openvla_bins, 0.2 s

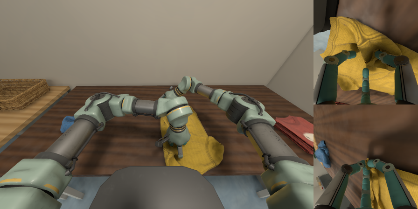R 24 13 710, -64 54 54, 66 75 4, 3, tips 0 -6 148, 9 7 146, -8 7 148. L 101 197 488, 15 76 64, -86 -23 46, 52, tips 0 34 147, 30 -17 147, -30 -17 146. Base. Head 0 40. Camera 1299, 0 -76 -65

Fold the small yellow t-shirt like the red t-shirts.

128 128 128 128 128 128 84 128 128 128 128 128 128 128 128 128 130 128 128 129 127 129 93 128 128 128 128 128 128 129 129 128 128 128 128 128 128
